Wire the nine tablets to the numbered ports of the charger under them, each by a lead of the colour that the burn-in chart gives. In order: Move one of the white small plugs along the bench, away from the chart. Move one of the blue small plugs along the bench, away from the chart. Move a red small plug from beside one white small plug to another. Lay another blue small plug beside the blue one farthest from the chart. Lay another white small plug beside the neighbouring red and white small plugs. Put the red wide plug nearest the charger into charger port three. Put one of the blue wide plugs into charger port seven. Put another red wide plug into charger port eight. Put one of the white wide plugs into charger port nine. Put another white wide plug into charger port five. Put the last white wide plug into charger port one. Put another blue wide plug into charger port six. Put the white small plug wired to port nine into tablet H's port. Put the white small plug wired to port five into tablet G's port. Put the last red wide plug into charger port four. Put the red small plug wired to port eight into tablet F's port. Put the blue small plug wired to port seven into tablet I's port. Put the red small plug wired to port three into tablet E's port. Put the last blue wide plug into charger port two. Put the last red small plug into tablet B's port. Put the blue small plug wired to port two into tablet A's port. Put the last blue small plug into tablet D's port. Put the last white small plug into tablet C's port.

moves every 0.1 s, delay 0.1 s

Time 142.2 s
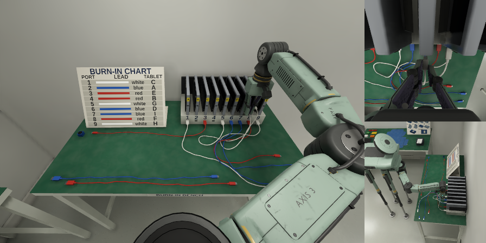C543 R574603384500600500600500500011e576558295 E500543

hold
R500500500500499500500
hold
R500500502
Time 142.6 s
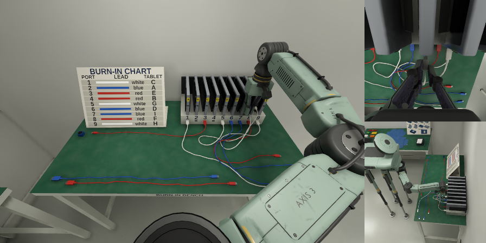C543 R574603384500600500600500501011e576559295 E500543

R500499507
R499500509
R500500508500500499500
R500500507
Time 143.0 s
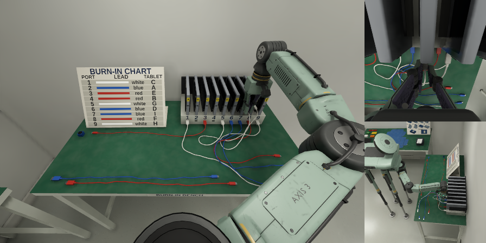C543 R574603387500600500600500501011e575559298 E500543

R500499508
R500500508
R500500507
R500500508
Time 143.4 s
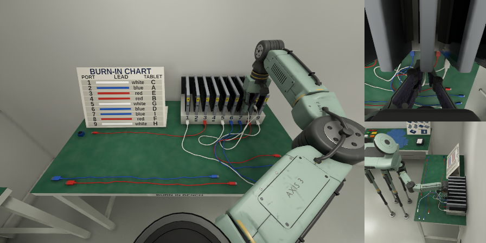C543 R574603389500600499600500501011e573559301 E500543

R500500509
R500500508
hold
R499500504e501496497
